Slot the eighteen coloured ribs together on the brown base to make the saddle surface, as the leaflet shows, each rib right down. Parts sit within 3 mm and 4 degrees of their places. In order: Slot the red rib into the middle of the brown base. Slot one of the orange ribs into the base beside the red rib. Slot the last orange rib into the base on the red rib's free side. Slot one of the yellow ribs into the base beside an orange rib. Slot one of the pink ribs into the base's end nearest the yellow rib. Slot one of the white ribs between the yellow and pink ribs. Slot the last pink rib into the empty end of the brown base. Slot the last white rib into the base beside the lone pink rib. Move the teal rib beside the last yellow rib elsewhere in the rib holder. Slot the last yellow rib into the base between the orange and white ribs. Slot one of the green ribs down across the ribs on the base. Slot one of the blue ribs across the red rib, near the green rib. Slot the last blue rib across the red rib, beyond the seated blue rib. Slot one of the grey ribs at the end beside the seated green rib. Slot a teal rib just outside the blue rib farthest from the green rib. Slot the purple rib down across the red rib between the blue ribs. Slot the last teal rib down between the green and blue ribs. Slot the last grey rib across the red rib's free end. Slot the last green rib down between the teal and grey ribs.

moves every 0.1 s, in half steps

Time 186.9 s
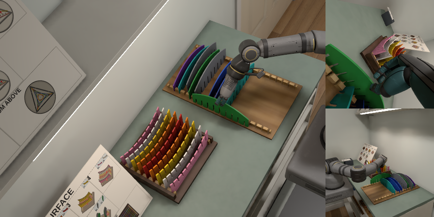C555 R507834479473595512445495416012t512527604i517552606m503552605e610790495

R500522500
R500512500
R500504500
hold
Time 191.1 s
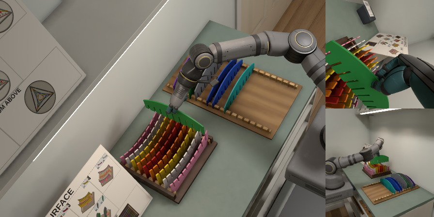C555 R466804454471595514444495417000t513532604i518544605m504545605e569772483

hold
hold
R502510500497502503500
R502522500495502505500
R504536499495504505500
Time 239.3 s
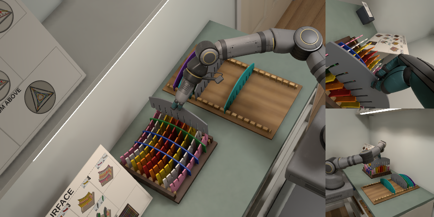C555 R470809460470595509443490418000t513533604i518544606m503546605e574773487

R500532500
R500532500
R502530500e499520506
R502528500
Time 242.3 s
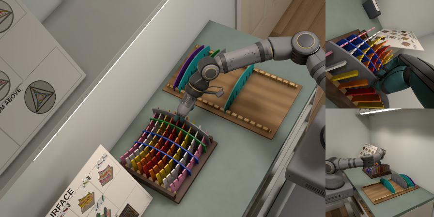C555 R470827460470595509442490419000t513533604i518544605m503546605e574781489

R502514500
R502514500
R502512502
R500510502
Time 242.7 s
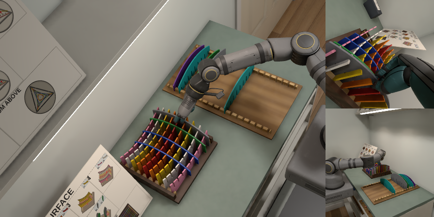C555 R470829460470595509442489419000t513532604i518544605m503546605e574782489

R500498500
Rt503512495i499492497m501497499
R500498502
hold
hold
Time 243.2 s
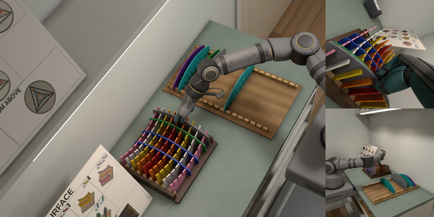C555 R470829460470595509442490419000t514533604i519544606m504546605e574782489

hold
Rt502510497i499493497m500497499
Rt501504499i499497499m500499500
Rt500499500i500501500m500501500
hold
Rt500499500i500502500m500502500
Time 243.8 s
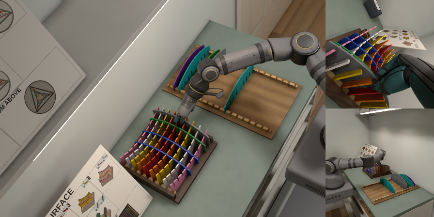C555 R470829460470595509442490419003t513531604i519546606m504547605e574782489

Rt500498500i500502500m500503500
Rt500496500i500505500m500505500
Rt500496500i500506500
Rt500498500
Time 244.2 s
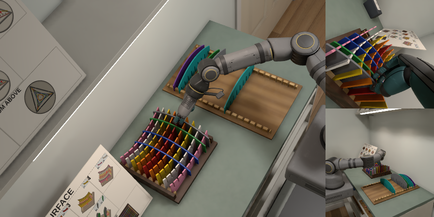C555 R470829460470595509442490419011t513527604i519551606m504552605e574782489

Ri499502500
hold
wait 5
R500480500
R502462502500502500500
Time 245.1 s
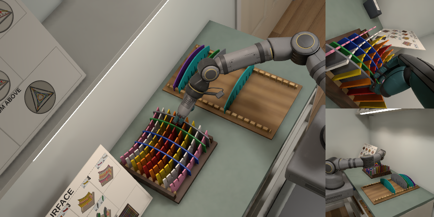C555 R470827460470595509442490419013t513527604i518552606m504552605e574781489

R503444513500508500500
R505442524500516498500
R507456541500526500500
R509476553500534500500
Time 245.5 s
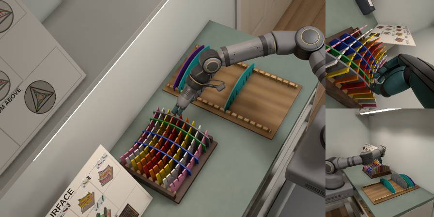C555 R471819464472595513433490426013t513527604i518552606m504552605e577775488

R510492566502540500500
R511498570502542498500e527468500
R511498572502544498500
R511498572500544498500
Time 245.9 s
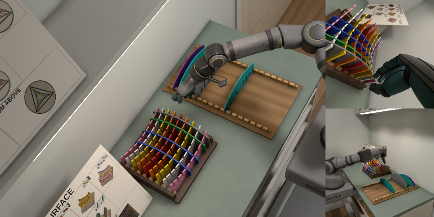C555 R473818477477595520417491445013t513527604i518552606m504552605e581769489

R511498572500544498500
R511500572500544498500
R511500572502544498500
R511500572502544498500
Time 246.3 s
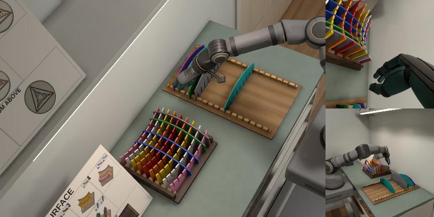C555 R475818490484595526405492469013t513527604i518552606m504552605e583762486

R511498572500544498500
R511498572500544498500
R510498574500544498500e489478483
R510498574502544498500e487482485
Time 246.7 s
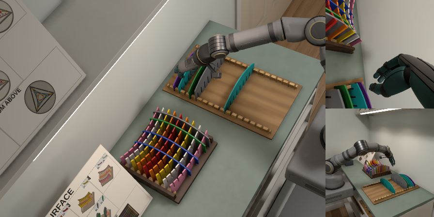C555 R477818503493595529400494496013t513527604i518552606m504552605e582757483

R510498574502546498500e483488486
R511498572502546498500
R511498572500544500500
R510498574500544500500
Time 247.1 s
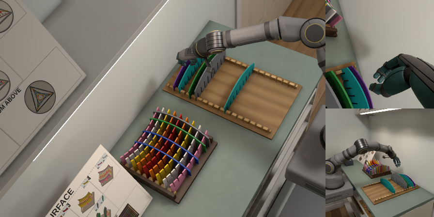C555 R479818515501595530403494523013t513527604i518552606m504552605e579755481

R510500574500544498500
R511504572500544498500
R510526566500540498500
R508548557500536498500
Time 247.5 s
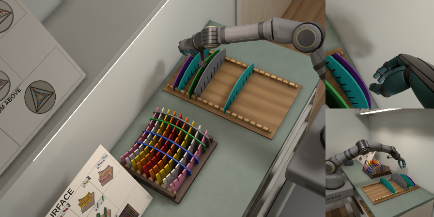C555 R481821528510595528412495547013t513527604i518552606m504552605e574758479

R505560540500524498500
R503556521502512500500
R503538507
hold
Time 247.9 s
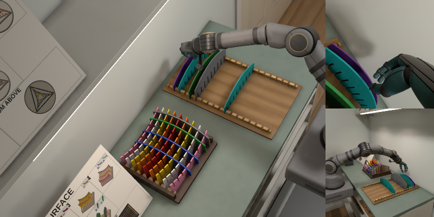C555 R481829531512595528416495554013t513527604i518552606m504552605e570762480

R500504500500500500500
R500500500
hold
R500500500
R500508500503498505500
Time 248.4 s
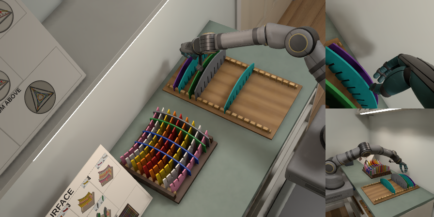C555 R481830531512595528416495554013t513527604i518552606m504552605e569763480

R502518500505498507500e507502506
R502534500505496507500
R502542500503498507500
R502542500
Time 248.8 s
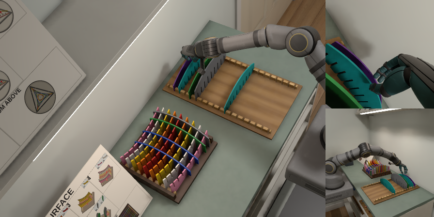C555 R481835531508595530415491552012t513527604i518552606m504552605e570764481

R500532500502500502500
R500518500
hold
hold
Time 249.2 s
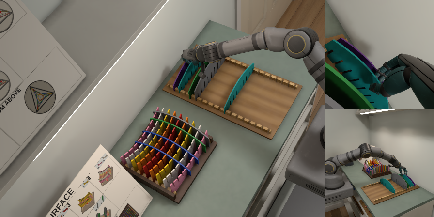C555 R481839531507595531415490552012t513527604i518552606m504552605e569765481

Rt500503500i500496500m500497500
Rt500505500i500493500m500495500
Ri500493500m500495500
Rt499505500i500493499m500494500
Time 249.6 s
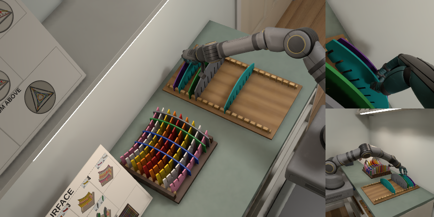C555 R481839531507595531415490552004t513531605i518547606m504548606e569765481

Rt499504500m500494500
Rt500501499m500499499
Rt501506497i499495498
Rt501510496i499493497m500499498
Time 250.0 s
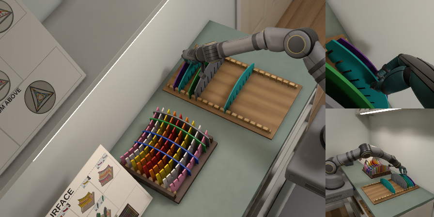C555 R481839531507595531415490552001t513531605i518544606m504545605e569765481

Rt501512496i499492497m500497499
Rm500497499
R500496500
R500482500502500498500
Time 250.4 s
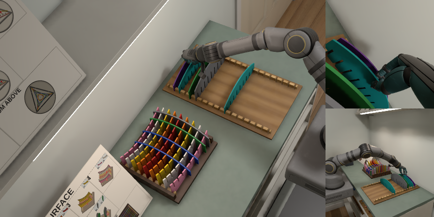C555 R481839531507595531415490552000t513532604i517544606m503545605e569765481

R502464500
R502442500502500498500
R502422500500500498500
R500398500501500496500
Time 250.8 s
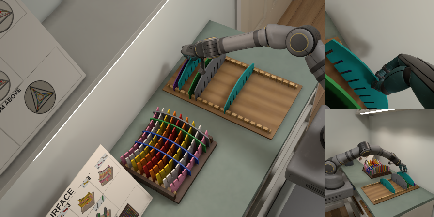C555 R481830532508594532415490552000t513532604i517544606m503545605e570761480

R498378500499500496500e517468489
R497368495499500496500e515470489
R497374487498496498500
R490400463498486498500
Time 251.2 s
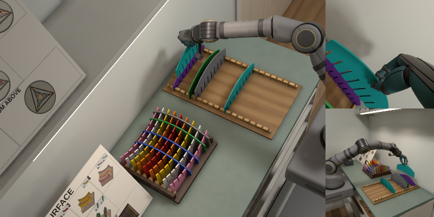C555 R481809531510594531415492552000t513532604i517544606m503545605e573755478

R483430439500474498500
R474462414500464498500
R472484404500460500500
R469496399498458500500
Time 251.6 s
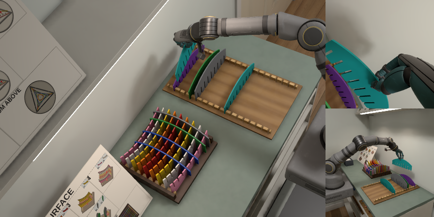C555 R477800518505594533407492535000t513532604i517544606m503545605e576750475

R471502399498456500500e512494501
R470502397498454500500e507502504
R470504397500454500500e505506507
R469502399500456500500
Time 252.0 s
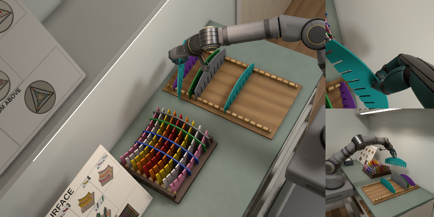C555 R471800500496594533401493509000t513532604i517544606m503545605e577749475

R470502397500456500500
R470502397498456502500
R469502399498456500500
R469502399498456500500
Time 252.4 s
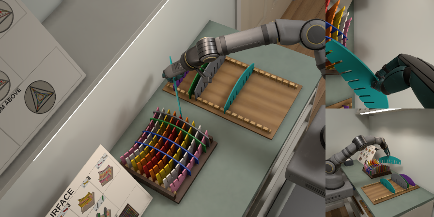C555 R466801481487594531402493482000t513532604i517544606m503545605e575751475

R469502399498456500500e472530506
R469502399500456502500e468534505
R469502399500456502500
R469502399500456500500
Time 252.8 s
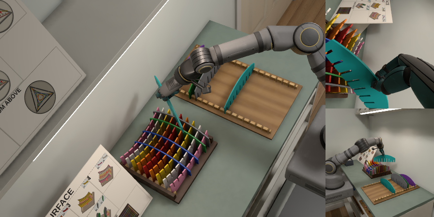C555 R460801463479594526410493457000t513532604i517544606m503545605e570756476

R469502399498456500500
R469502399498456500500
R471500401498456500500
R471500408500458502500
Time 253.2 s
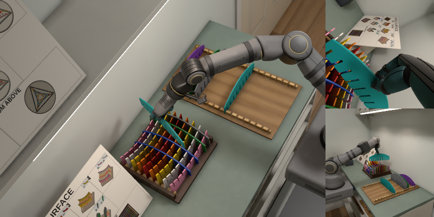C555 R454802445474595520425493434000t513532604i517544606m503545605e561762473

R473502416500462502500
R479504430500468502500t501510497m500496498
R482508441500474500500
R487516456500480500500
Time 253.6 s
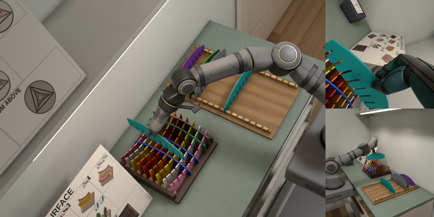C555 R450803431470594514440493420000t513532604i517544606m503545605e553767467

R490522469500486500500
R495520485
hold
R502502500
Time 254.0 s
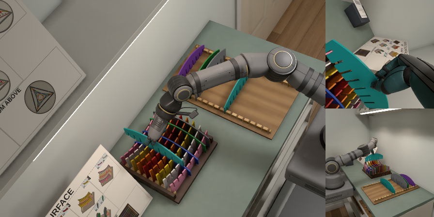C555 R449806427469594512445493417000t513532604i517544606m503545605e550770465

hold
hold
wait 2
R500512502498498500500e501518506
R500526502496498501500
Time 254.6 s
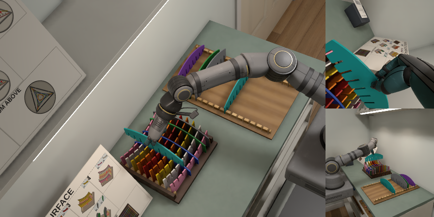C555 R449806427469594512445492417000t513532604i517544606m503545605e550770465

R499538504494498501500
R499540504494498501500
R502540502
R502538502
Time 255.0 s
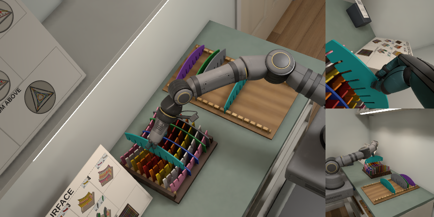C555 R448814427469595508446490416000t513532604i517544606m503545605e550775467

R502534500
R502532502
R502530502
R502528502
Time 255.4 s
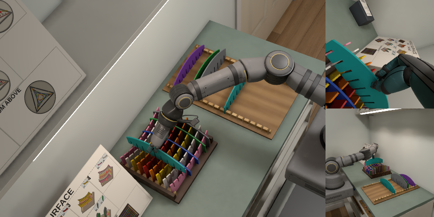C555 R448820427469595508447490416000t513532604i517544606m503545605e550777468

R500526500
R502524500
R500516500
hold
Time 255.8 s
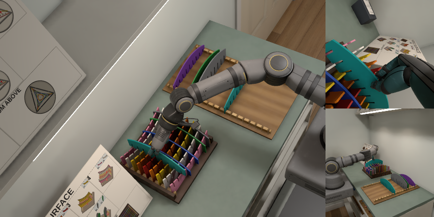C555 R448824427469595508447490416000t513532604i517544606m503545605e550779468

hold
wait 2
R502500500
R502504502500498500500
R502508502
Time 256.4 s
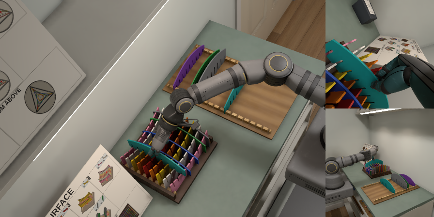C555 R448825427469595508447490416000t513532604i517544606m503545605e550779468

R500510502
R500510500
R502510500
R502512500
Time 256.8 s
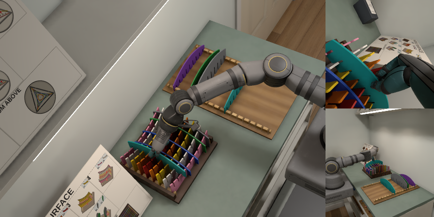C555 R448827427469595508447490416000t513532604i517544606m503545605e550780468

R502512502
R502512502
R502512502
R502512500
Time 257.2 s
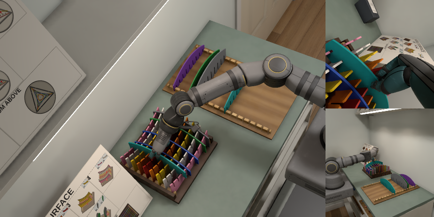C555 R448829427469595508447490416000t513532604i517544606m503545605e550781468

R500512500
R500512500
R502512502
R502512500
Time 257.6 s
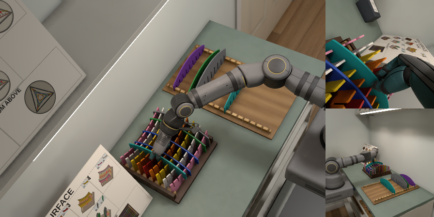C555 R448832427469595508447490416000t513532604i517544606m503545605e549782468

R502510500
R500506500
hold
hold
hold
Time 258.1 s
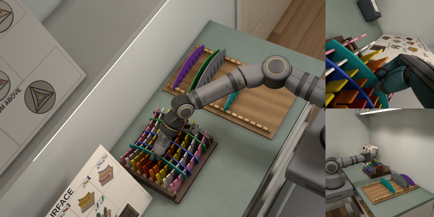C555 R448833427469595508447490416000t513532604i517544606m503545605e549783468

R503498503t500505498i500497499m500498499
R503498505t500501500i500501500m500499500
Rt500499500m500501500
Rt500498500i500501500m500502500
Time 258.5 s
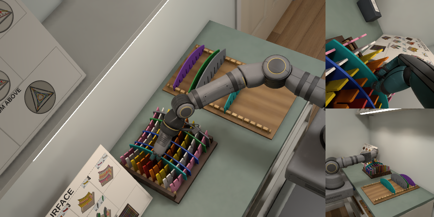C555 R449833428469595508447490416003t513531605i517546606m503546605e550783469

Rt500498500i500502500m500503500
R502498502t500497500i500503500m500503500
Rt500496500i500507499m500505500
Rt500498500i500505499
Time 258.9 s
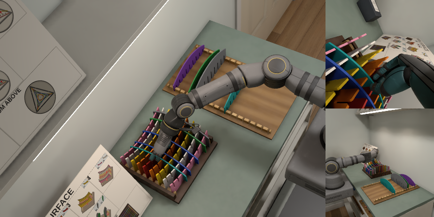C555 R449833428469595508447490416010t512527605i517550605m503550605e550783469

hold
hold
hold
R502480500
R502458502m501501501e502486500
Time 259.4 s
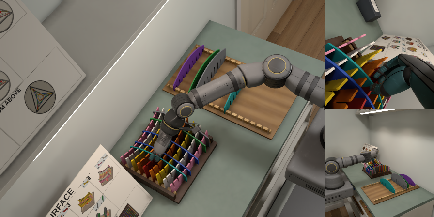C555 R449832428469595508447490416012t512527605i517552605m503552605e550783469

R504430511500504500500e509470504
R507420526500510500500e516462510
R514432548500520500500e526454520
R519458570500530498500e539456529
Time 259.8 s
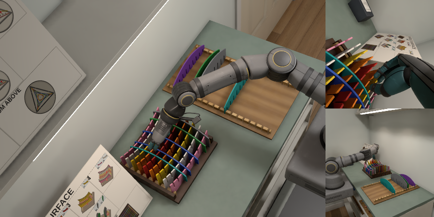C555 R450819433470595510441490420013t512527605i517552605m504552606e552776471

R525482590500538498500e546458535
R527492598500542498500e548460533
R528498605502544498500
R528498605500546498500
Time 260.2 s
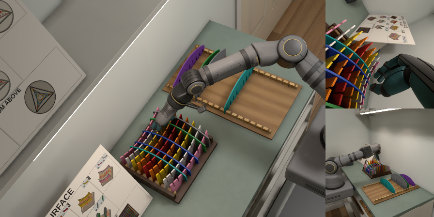C555 R454818450474595518423491437013t512527605i517552605m504552606e561769476

R528500605500546498500
R528500605500544498500
R526500604502544498500e532468505
R526498604502544498500e528470502
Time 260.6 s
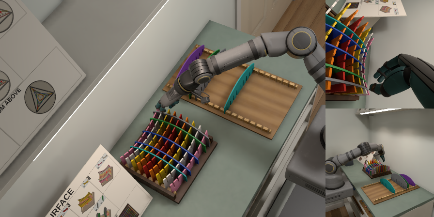C555 R459818469481595524408492461013t512527605i517552605m504552606e567762478

R526498606500546498500
R528498605500546498500
R528498606500544498500
R526498604500544498500
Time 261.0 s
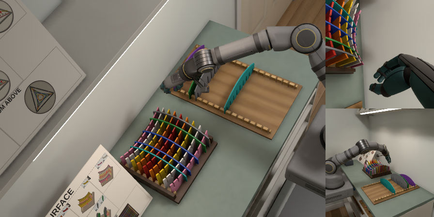C555 R464818487489595529401493487013t512527605i517552605m504552606e571757478

R526498606500544498500
R526500604500546498500
R526498606500546498500e498504500
R526498604500544498500
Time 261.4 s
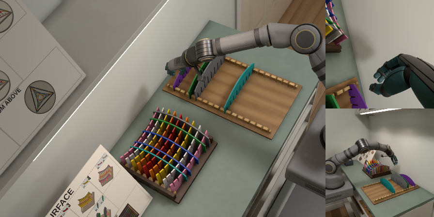C555 R469818506498595530401494514013t512527605i517552605m504552606e571756477

R528500606500544498500
R528498606500544498500
R526502604500544498500
R523512597500542498500
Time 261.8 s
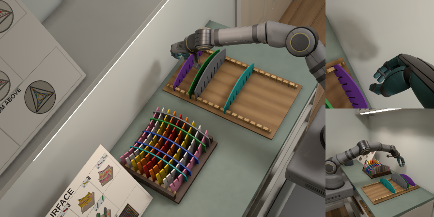C555 R474818524508596528409495540013t512527605i517552605m504552606e569760478

R521540582502536500500
R515568563502526500500
R508578539502516500500
R502568517e484538507
